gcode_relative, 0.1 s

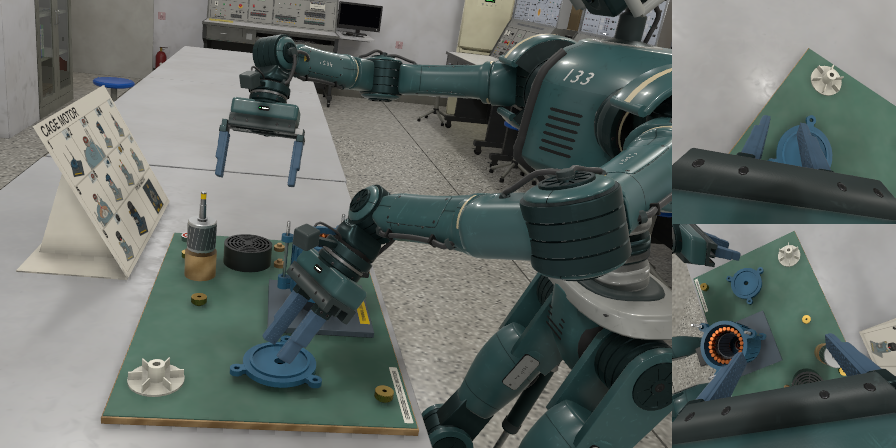R 564 -87 226, 9 45 -89, 98 -19 0, 110. L 518 225 95, 54 22 -81, 38 -93 0, 39. Base. Camera 571 962 540, -13 -93 -35, -99 10 11

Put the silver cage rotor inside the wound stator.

T1 G91 G1 X12.4 Y-6.4 Z0.8 A2.1 B-1.1 C-9.6 S110.0
